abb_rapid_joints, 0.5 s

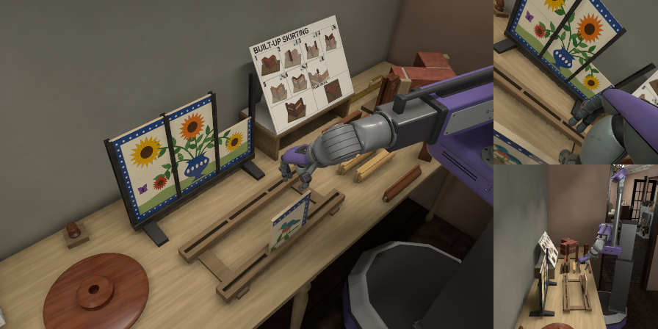R joints -88 86 81 -38 -80 75, 174 590 219, 3 -9 -100, 96 28 1, 34, tips 15 23 122, 24 72 122, 6 72 123, -9 32 78, -18 32 70. Torso joints 708. Base. Camera -403 978 904, 68 -30 -68, -40 -92 0
MoveAbsJ [-88.4,86.2,80.8,-37.5,-80.1,75.0], vmax, fine, tool0;
g_MoveTo 34.4;
Set_thumb [15.3,22.8,121.7];
Set_index [23.7,72.4,122.5];
Set_middle [6.2,72.0,122.8];
Set_ring [-8.7,31.6,78.3];
Set_little [-18.4,32.0,70.5];
Set_torso [707.7];
Set_base [0.0,0.0,0.0];

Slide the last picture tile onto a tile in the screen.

MoveAbsJ [-91.7,84.6,101.9,-37.4,-81.1,79.1], vmax, fine, tool0;
Set_thumb [15.4,22.8,121.7];
Set_index [23.7,72.6,122.5];
Set_ring [-8.5,31.2,77.2];
Set_little [-18.0,32.3,70.4];
